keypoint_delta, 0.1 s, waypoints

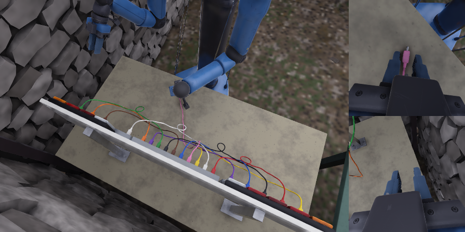R -399 746 632, -39 74 -54, -81 0 59, 26. L -35 1008 561, -10 87 49, 98 0 21, 26. Base. Camera 1042, -5 93 37, 100 5 0

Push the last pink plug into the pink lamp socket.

R500500499 L501516500473500495523500505 B501500500
